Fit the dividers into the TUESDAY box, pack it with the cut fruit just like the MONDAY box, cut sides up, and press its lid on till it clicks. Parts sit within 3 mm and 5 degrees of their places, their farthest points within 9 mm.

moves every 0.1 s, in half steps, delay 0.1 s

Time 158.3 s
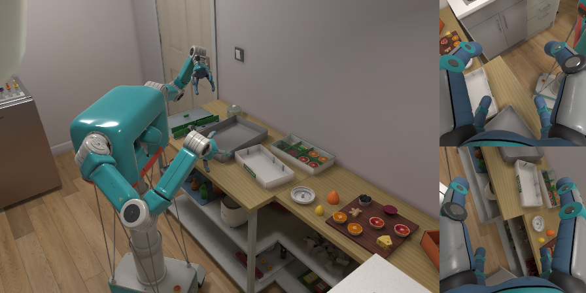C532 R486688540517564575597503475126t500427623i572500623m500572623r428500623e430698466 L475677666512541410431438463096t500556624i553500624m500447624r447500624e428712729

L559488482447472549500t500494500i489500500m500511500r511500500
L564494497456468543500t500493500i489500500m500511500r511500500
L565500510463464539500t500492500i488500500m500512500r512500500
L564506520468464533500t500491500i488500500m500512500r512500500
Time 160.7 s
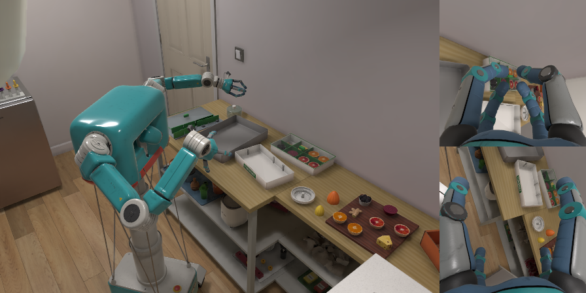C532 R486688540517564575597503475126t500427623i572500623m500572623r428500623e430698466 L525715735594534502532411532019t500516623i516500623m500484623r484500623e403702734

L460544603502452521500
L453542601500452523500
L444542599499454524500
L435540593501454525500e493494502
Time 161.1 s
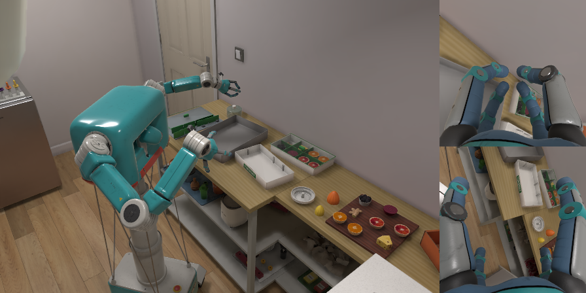C532 R486688540517564575597503475126t500427623i572500623m500572623r428500623e430698466 L514727761578551536534417545019t500516623i517500623m500484623r483500623e402709731

L427538588499454527500e490478507
L420536581496454530500e493478507
L412536574494454530500e496484504
L405536564489454531500e493484504
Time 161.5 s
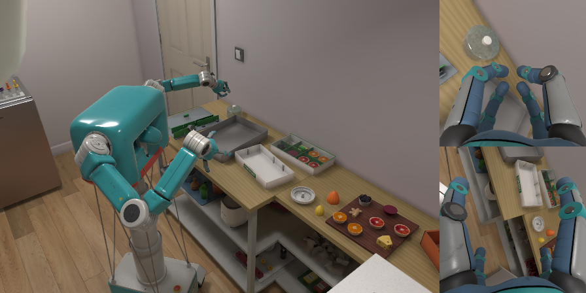C532 R486688540517564575597503475126t500427623i572500623m500572623r428500623e430698466 L496736779549567556533426559019t500516623i517500623m500484623r483500623e400705732

L398536552485454533500e494480506
L393538536478456534500
L392538521470460535500
L395540499462464533500
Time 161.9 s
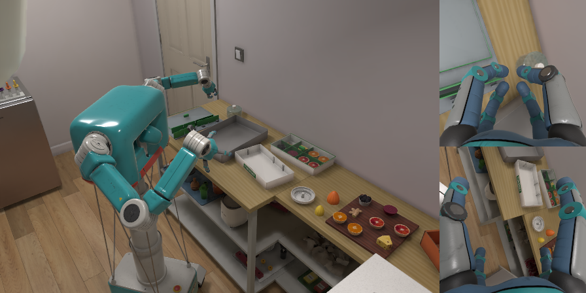C532 R486688540517564575597503475126t500427623i572500623m500572623r428500623e430698466 L472746787511584553527446579019t500516623i517500623m500484623r483500623e399701733

L403540479454470531500
L417540459447478527500
L431538445441484521500
L448538436439490514500
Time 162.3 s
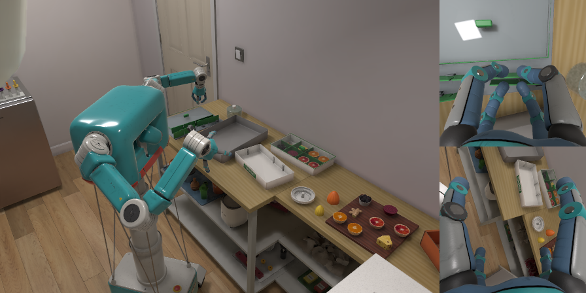C532 R486688540517564575597503475126t500427623i572500623m500572623r428500623e430698466 L453755778486597517519485597019t500516623i517500623m500484623r483500623e398701733

L463534437444496507500
L482520461465498502500
L494506486
hold
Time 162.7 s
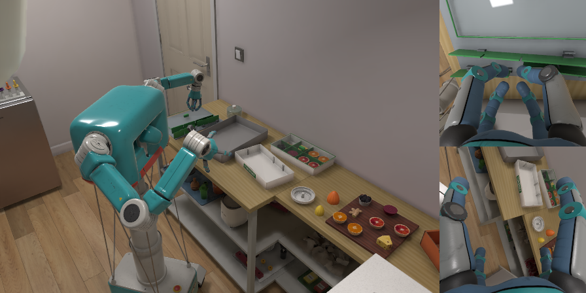C532 R486688540517564575597503475126t500427623i572500623m500572623r428500623e430698466 L448760768483598490517513598019t500516623i517500623m500484623r483500623e398703732

hold
hold
hold
L499496501
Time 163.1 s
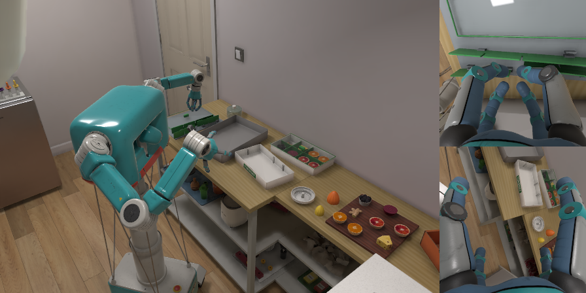C532 R486688540517564575597503475126t500427623i572500623m500572623r428500623e430698466 L448760768483598490517513598019t500516623i517500623m500484623r483500623e398703732

L497496503
hold
hold
hold
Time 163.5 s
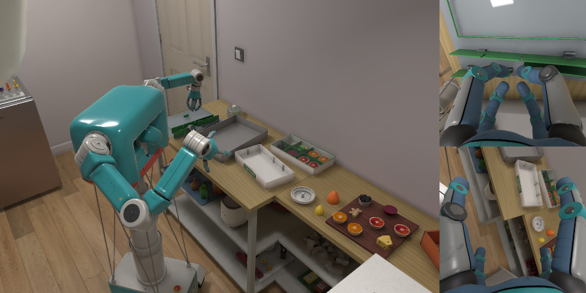C532 R486688540517564575597503475126t500427623i572500623m500572623r428500623e430698466 L448759768483598491517512598019t500516623i517500623m500484623r483500623e398703732

L497516497497500500500
L497532494494500500500
L498524496
L500506500
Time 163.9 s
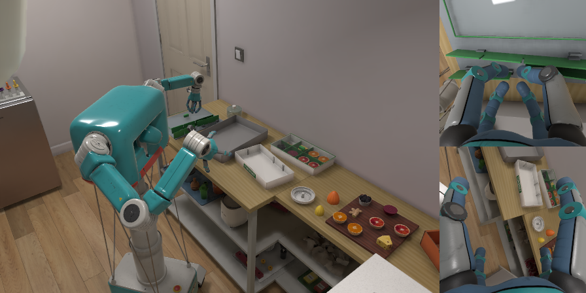C532 R486688540517564575597503475126t500427623i572500623m500572623r428500623e430698466 L448764768483598488517515597019t500516623i517500623m500484623r483500623e399705732

hold
hold
L494510494507502490500e474518489
L488522489512502481500
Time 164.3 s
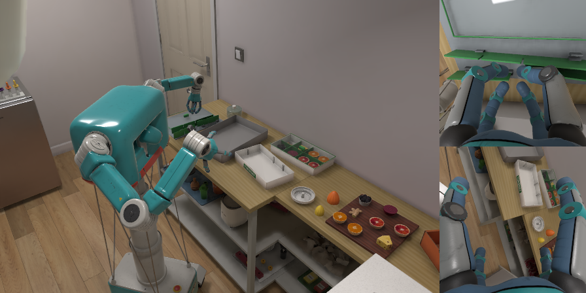C532 R486688540517564575597503475126t500427623i572500623m500572623r428500623e430698466 L448764768484598489518514597019t500516623i517500623m500484623r483500623e399705732

L481528485515500476500
L484528485516500471500
L484534485518502473500
L487538488516502474500
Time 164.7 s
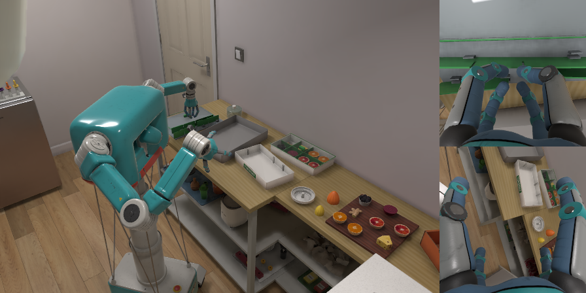C532 R486688540517564575597503475126t500427623i572500623m500572623r428500623e430698466 L445772764505600503519496598019t500516623i517500623m500484623r483500623e383713723

L493536493511500483500
L499534499504500493500
L503530503
L501526501500500500500
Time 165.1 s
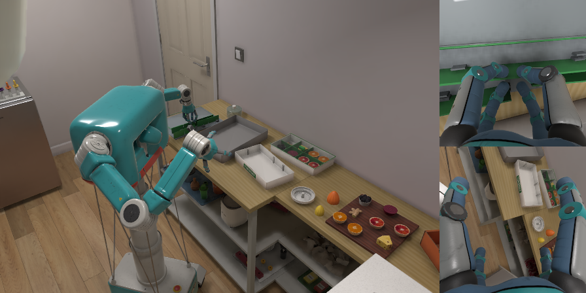C532 R486688540517564575597503475126t500427623i572500623m500572623r428500623e430698466 L444780764512599507519490598019t500516623i517500623m500484623r483500623e379718719

L501514501
hold
L500498500
Lt500496500i496500500m500504500r504500500
